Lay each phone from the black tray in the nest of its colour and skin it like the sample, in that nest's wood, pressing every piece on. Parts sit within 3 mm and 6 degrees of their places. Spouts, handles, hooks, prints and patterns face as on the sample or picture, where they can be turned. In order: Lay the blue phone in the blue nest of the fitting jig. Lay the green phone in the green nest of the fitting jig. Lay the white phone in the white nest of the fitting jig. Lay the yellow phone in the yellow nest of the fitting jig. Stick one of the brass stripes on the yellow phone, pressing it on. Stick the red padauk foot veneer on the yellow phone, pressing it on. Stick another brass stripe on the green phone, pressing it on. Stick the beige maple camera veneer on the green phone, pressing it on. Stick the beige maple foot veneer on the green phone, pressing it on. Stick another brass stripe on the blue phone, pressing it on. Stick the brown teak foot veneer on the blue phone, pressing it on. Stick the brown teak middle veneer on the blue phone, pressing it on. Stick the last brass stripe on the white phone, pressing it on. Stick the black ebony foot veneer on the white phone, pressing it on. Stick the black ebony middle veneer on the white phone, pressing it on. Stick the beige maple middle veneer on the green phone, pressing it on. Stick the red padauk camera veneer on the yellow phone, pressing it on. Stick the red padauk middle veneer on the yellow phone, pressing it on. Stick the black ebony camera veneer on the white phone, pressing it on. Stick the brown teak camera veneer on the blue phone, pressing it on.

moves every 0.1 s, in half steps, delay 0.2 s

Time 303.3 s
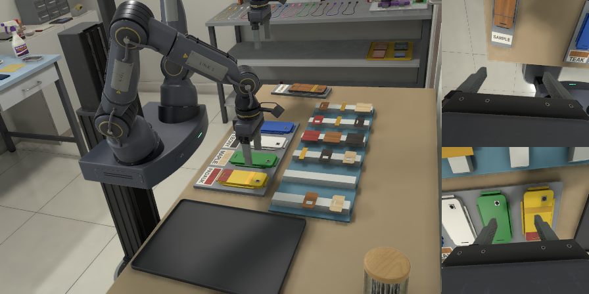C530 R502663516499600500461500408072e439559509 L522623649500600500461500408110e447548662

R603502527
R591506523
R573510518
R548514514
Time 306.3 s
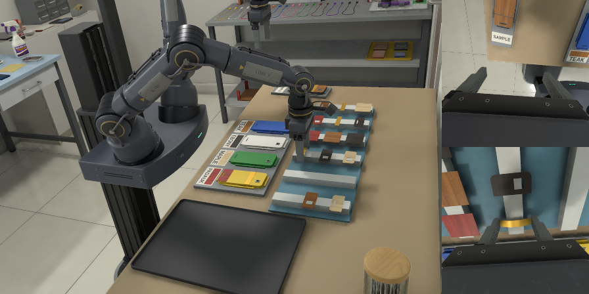C530 R536671524500600500461500408060e466578517 L522623649500600500461500408110e447548662

hold
hold
hold
R497498499
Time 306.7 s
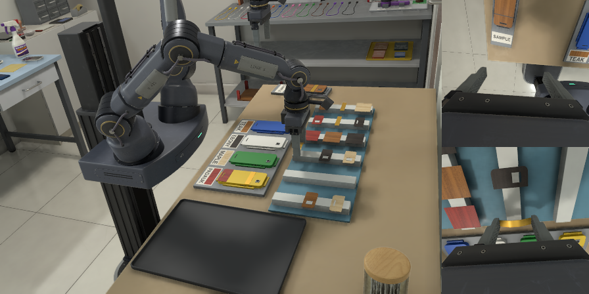C530 R534667525500600500461500408060e463575517 L522623649500600500461500408110e447548662

hold
R494496499
R488490501
R472486502
R446486503
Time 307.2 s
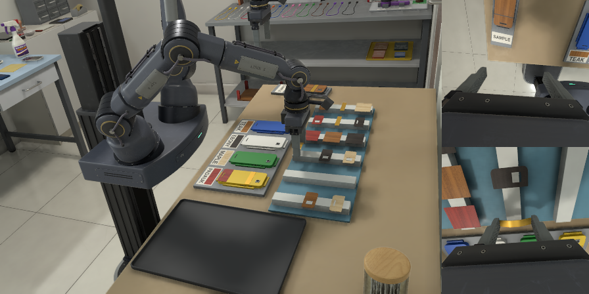C530 R534667525500600500461500408060e463575517 L522623649500600500461500408110e447548662

R423490504
R407494505
R402502506
R416512504
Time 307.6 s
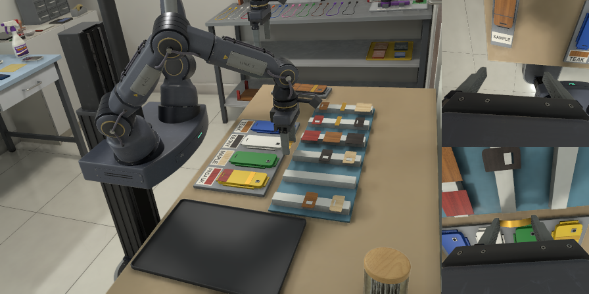C530 R521665525501600500461500408060e452565515 L522623649500600500461500408110e447548662

R437518504501500502500
R462520501
R484516501
hold
